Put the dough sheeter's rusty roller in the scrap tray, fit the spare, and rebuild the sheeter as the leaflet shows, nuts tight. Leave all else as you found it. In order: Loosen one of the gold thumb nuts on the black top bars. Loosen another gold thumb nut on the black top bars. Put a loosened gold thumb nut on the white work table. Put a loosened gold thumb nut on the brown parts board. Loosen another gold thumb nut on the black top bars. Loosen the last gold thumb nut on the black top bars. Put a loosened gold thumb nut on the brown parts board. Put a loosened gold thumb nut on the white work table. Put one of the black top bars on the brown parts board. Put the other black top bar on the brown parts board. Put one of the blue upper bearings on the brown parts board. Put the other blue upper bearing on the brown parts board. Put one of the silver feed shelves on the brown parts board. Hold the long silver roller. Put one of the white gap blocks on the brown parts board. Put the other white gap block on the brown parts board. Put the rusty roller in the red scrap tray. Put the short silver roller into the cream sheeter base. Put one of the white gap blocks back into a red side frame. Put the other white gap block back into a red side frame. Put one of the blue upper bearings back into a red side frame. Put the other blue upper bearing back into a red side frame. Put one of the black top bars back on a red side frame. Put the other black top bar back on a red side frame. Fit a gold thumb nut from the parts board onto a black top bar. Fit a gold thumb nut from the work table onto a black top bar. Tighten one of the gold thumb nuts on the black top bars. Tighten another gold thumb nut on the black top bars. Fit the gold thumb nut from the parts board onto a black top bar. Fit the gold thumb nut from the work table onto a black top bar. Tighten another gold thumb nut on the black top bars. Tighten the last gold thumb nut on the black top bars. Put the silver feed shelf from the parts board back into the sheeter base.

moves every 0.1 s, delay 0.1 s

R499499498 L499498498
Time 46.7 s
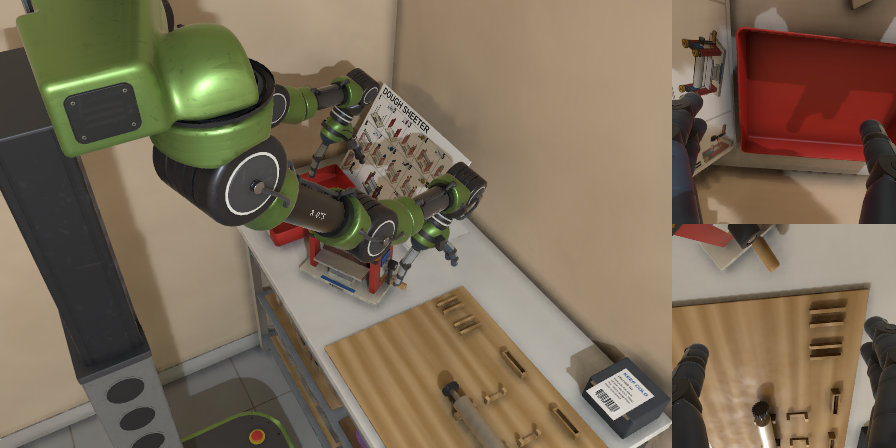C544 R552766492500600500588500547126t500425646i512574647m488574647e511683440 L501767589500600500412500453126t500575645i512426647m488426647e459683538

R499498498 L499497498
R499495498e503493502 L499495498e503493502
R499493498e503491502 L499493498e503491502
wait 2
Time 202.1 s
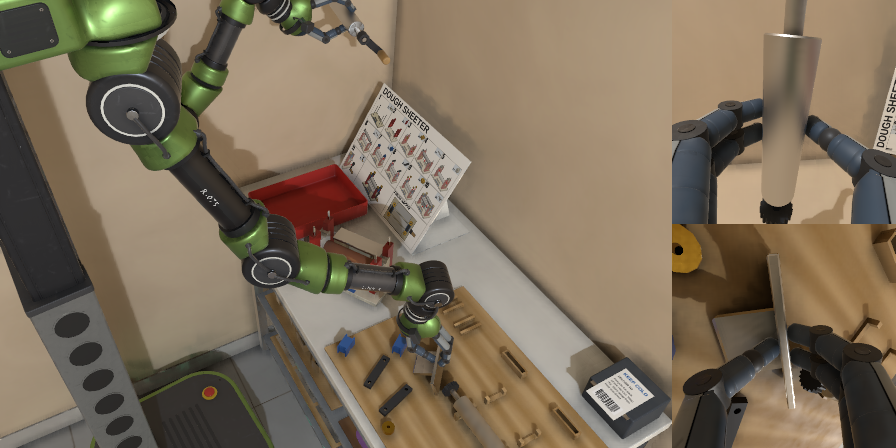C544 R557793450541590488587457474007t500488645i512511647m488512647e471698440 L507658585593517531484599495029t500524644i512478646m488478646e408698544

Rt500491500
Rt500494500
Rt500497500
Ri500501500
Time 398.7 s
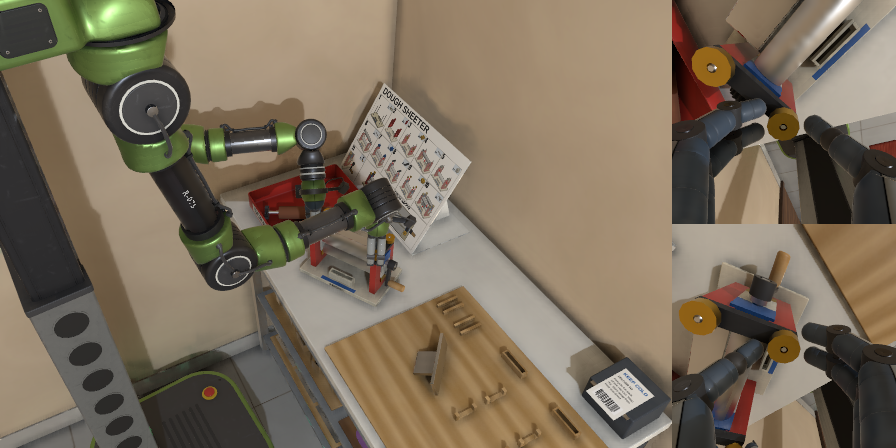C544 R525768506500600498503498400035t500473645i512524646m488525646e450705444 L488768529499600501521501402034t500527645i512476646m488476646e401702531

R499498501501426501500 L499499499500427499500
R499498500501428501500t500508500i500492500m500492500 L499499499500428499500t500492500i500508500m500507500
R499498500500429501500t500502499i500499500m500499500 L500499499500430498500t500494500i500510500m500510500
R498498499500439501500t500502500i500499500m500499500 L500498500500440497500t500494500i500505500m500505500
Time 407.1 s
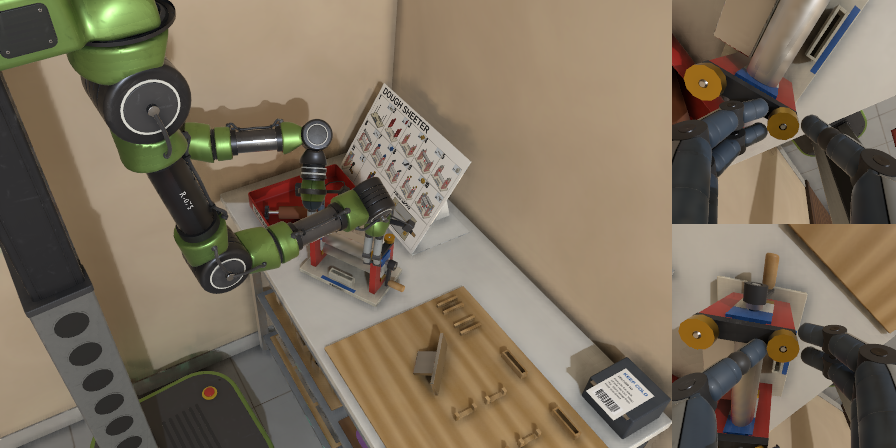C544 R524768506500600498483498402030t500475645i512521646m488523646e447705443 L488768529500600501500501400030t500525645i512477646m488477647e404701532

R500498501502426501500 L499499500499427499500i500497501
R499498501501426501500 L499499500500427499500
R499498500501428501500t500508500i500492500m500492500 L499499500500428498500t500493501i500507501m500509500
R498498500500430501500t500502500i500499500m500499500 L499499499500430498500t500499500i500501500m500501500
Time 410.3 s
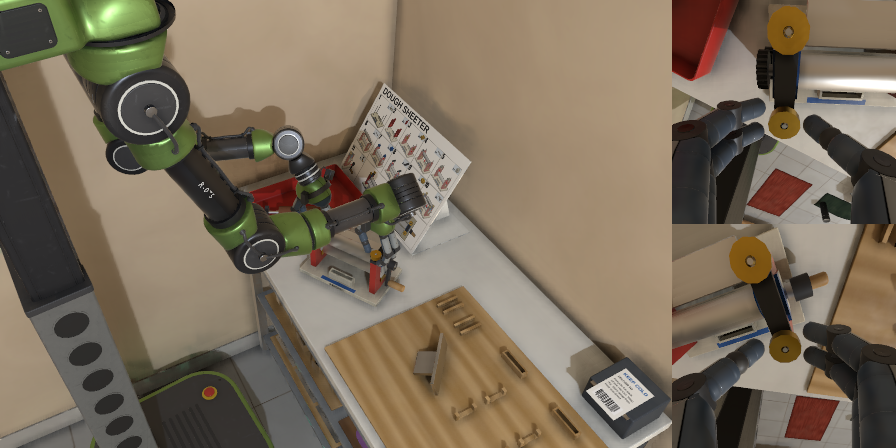C544 R525768506501600500577499436028t500477646i512522647m488522647e462701451 L487768529498600500587502451027t500523646i512479647m488478647e388705528

R498500500500464501500t500504499i500497499m500498499 L501500499500464498500t500499500i500501500m500501500
R499500500500482501500t500508498i500494498m500493498 Lt500492498i500506499m500506499
R499500500t500503500i500497500m500497500 Lt500496500i500503500m500503500
Rt500501500i500499500m500499500 Lt500498500m500502500
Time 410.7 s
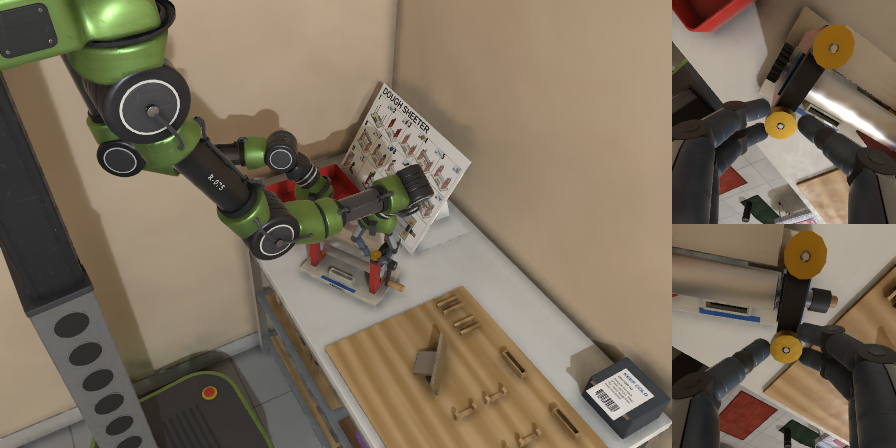C544 R524768506500600500596500472020t500481645i512518646m488518646e468697456 L488768529500600500599500489020t500519645i512481646m488481646e384706527

Rt500505498i500497499m500497499 Lt500495498i500505498m500505498
Rt500510496i500493497m500493497 Lt500489495i500509496m500510496
Rt500511496i500491497m500491497 Lt500487494i500511496m500511496
R499499500500504500500t500512496i500491497m500491497 L499499499500503500500t500485494i500511496m500512496
R499499500500520500500t500515494i500489496m500489496 L498499499500520500500t500479489i500517493m500518493
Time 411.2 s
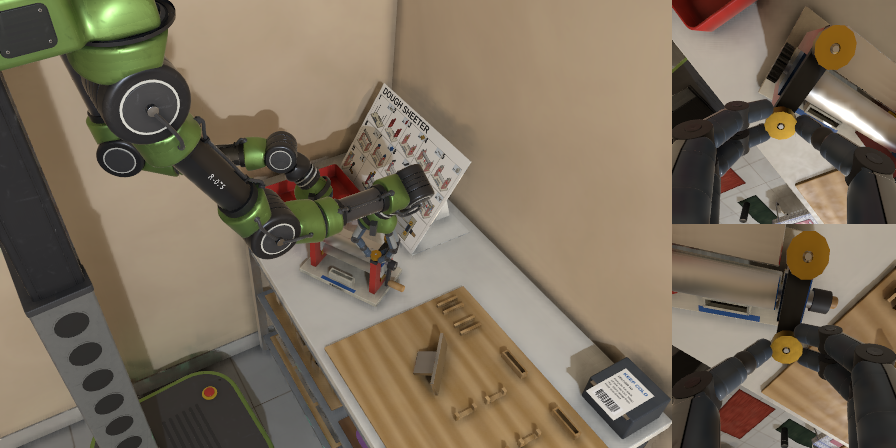C544 R524768506500600500596500473017t500483644i512516645m488517645e469697456 L488768529500600500599500490017t500517644i512483645m488483646e384706527

R500499500500539499500m500488496 L498499499500539500500t500478489i500518493m500519493
R500499500500556499500t500517493i500488496m500487495 L498499499500556500500t500477489i500518493
R500499500500566500500t500519491i500486495m500485494 L498499499500566499500
R500499500500571500500t500522489i500485494m500483493 L498499499499571499500
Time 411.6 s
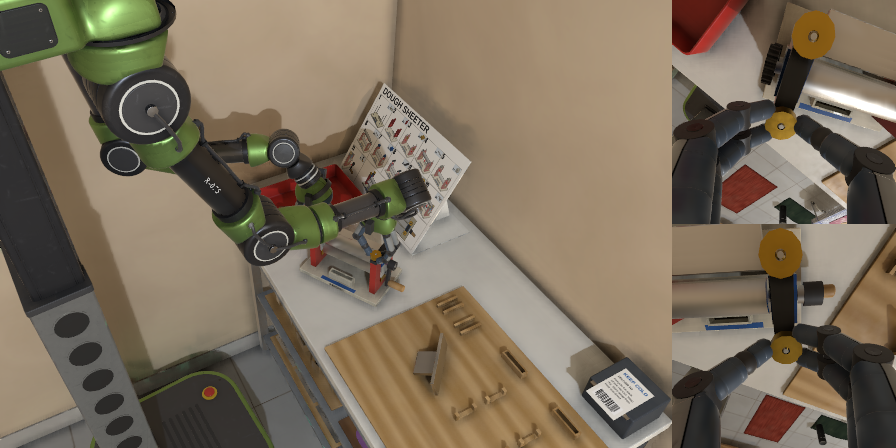C544 R524768506501600499582499443016t500483644i512515645m488516645e465699453 L488768529499600500591501459015t500516644i512484645m488484645e386706528

R500499500501574500500t500523489i500484494m500482493 L498499499499574499500i500516494m500517493
R500498499501575500500 L498499500499575500500
R500498499501575499500 L498499500499575500500t500478489i500515494m500516493
R499499499501573499500m500483493 L498499501498573500500
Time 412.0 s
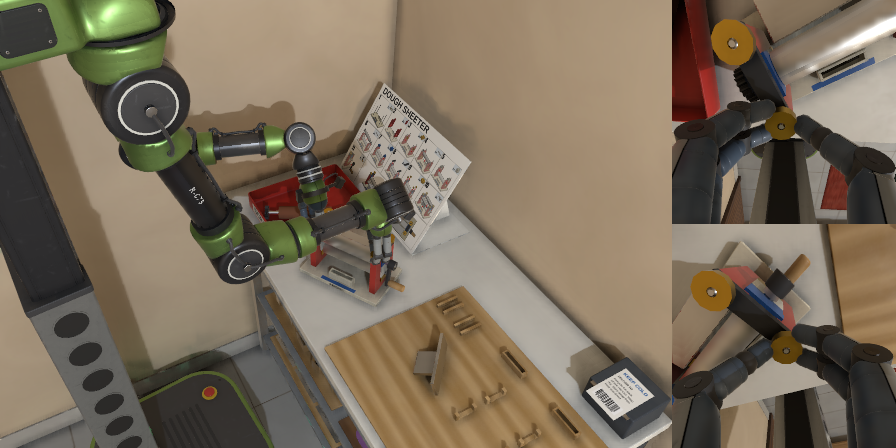C544 R525768506500600498517498402015t500483644i512515645m488515645e454704446 L488768528500600502534501406015t500516644i512485645m488484646e396703530

R499499499501570499500 L498499501498571501500t500479490
R499498500502557498500t500512495i500492497m500491497 L498498501499557501500t500489496i500508498m500508498
R499497500501536498500t500501500i500499500m500500501 L499497501499536501500t500499500i500500501m500500501
R499497500501506498500t500498500i500501500m500501500 L499497501500506501500t500501500i500498500m500498500
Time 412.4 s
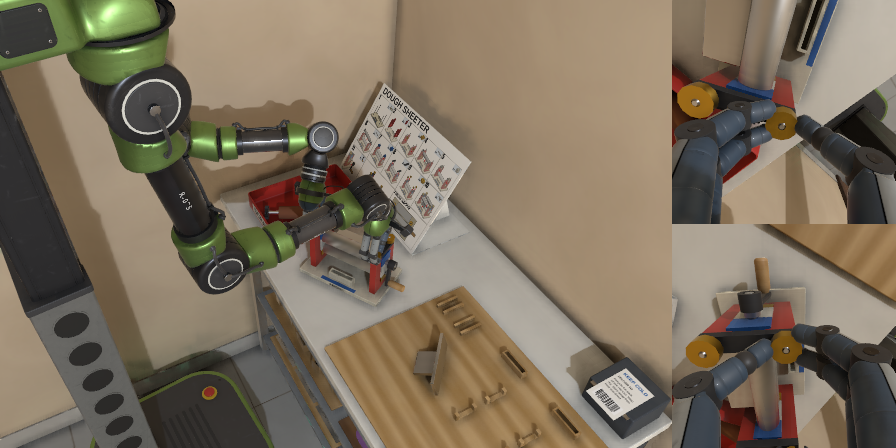C544 R525768506499600499444498417015t500483644i512515645m488515645e445705442 L487768528501600500459501409015t500517644i512485645m488484645e409699532

R498497500500475499500t500498500i500502500m500502500 L499497500500475501500t500502500i500497500m500497500
R498498500500452500500t500497499i500503499m500503499 L500498500500452500500t500503499i500496499m500496499
R498498501500437500500t500494500i500508500m500508500 L499498500500438500500t500506500i500493500m500493500
R499499501501431500500t500492501i500508501m500509500 L499499500500431500500t500507500i500493500m500493500
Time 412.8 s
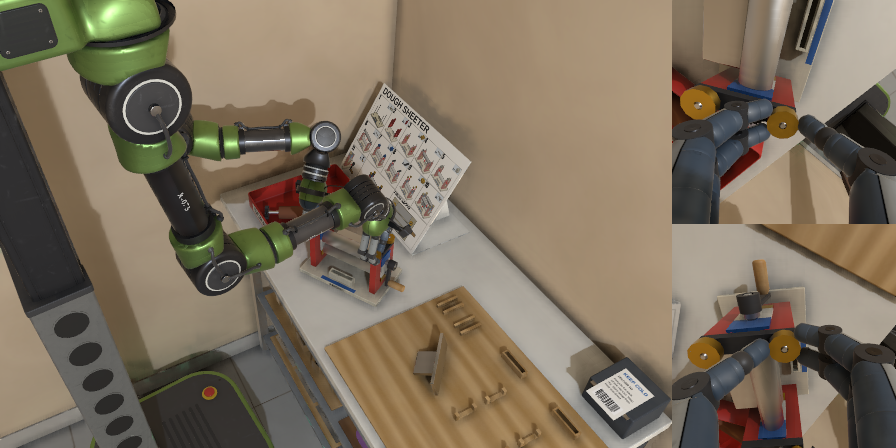C544 R525768506500600499453499412021t500479644i512517646m488518646e445705442 L487768529500600500470500405022t500521644i512481646m488481646e408699532

R499498501502427500500t500492501i500507501m500506500 L499499500499428499500t500505501i500494501m500495501
R499498501502427500500t500497501m500503501 L499499500499427499500
R499498501501426501500 L499499499500427499500t500501501
R499499500501427501500t500506500i500494500m500495500 L499499499500428499500t500495500i500506500m500506500
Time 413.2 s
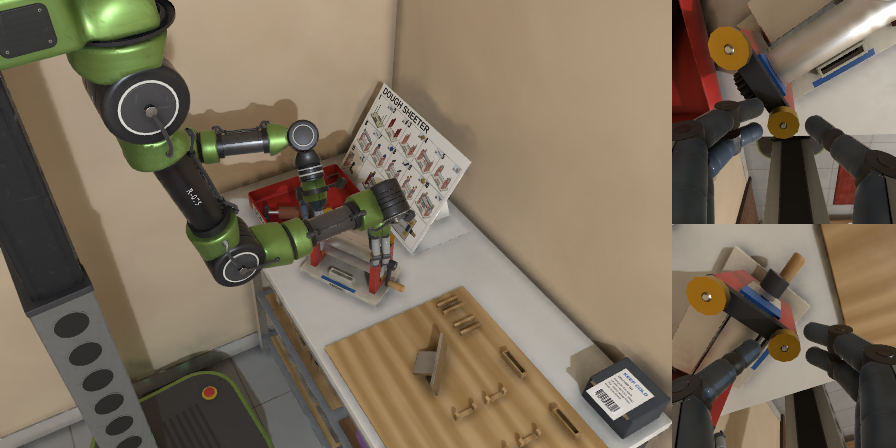C544 R525768506501600499529499404037t500471645i512525646m488526646e454703446 L488768529499600501545501411035t500527645i512475646m488475646e395704530

R499498500500429501500t500511500i500490500m500489500 L500499499500430498500t500490500i500510500m500505500
R498498500500436501500t500505499i500496499m500495499 L500499500500436498500i500505500m500505500
R498499500500456501500t500502500i500498500m500498500 L500500499500456497500t500496500i500505500m500505500
R498500500t500502500i500499500m500498500 L500500499500477498500t500501500i500503500m500505500
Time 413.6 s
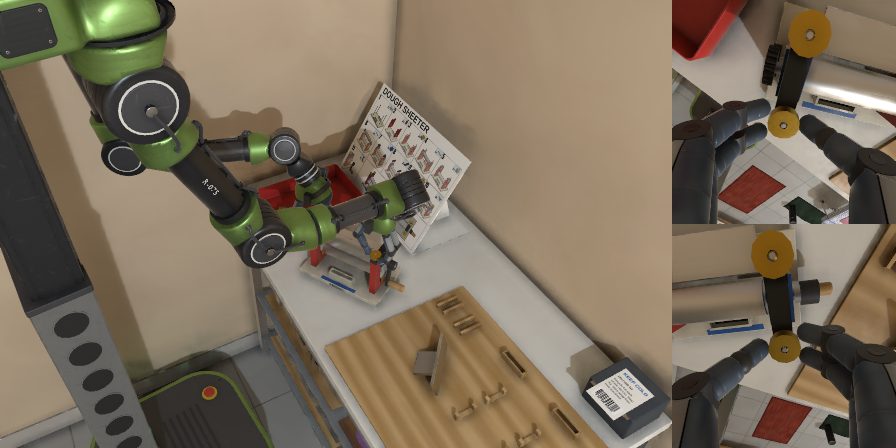C544 R525768506501600500588499453023t500479645i512519646m488519646e466698454 L488768529498600500595502469023t500520645i512481646m488479647e385706527

R499501500500492501500t500513496i500490497m500490497 L499501499t500497499i500502499m500502499
R499500500499504500500t500522491i500483494m500482494 L499500499500504500500t500487495i500509497m500509497
R500500500499523500500t500524488i500481492m500480492 L499500499501523500500t500478490i500515493m500516493
R500499500500543500500m500480492 L499500499500543500500t500478490i500516494m500516494
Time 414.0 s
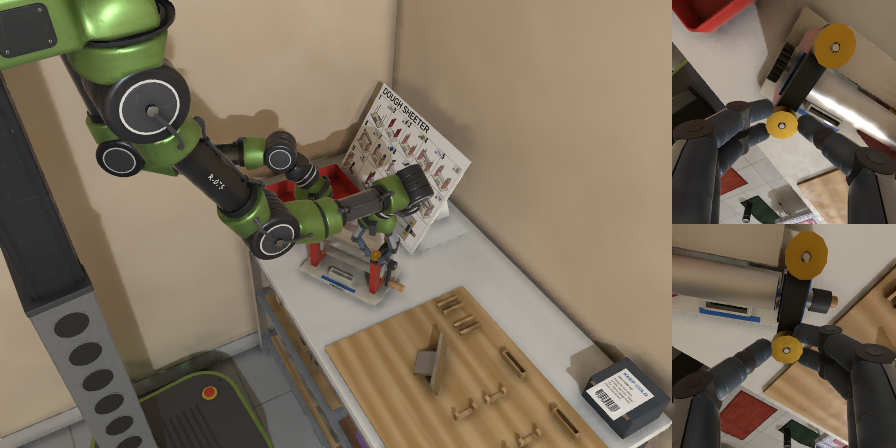C544 R524768506500600500595500470018t500482644i512516645m488517646e468697456 L488768529500600500599500487018t500518645i512483646m488482646e384706527

R499499499500559500500t500519492i500486495m500483494 L498499499500559500500t500485494i500510496m500511496
R499499499501568500500i500487496 L498499499499568500500t500483493i500512496m500513495
R499499499501572500500t500521491i500485495m500481493 L498499499499572499500t500480491i500514495m500515494
R499499499501573500500t500523489i500483493m500479491 L498499499499573499500t500477489i500516494m500517493
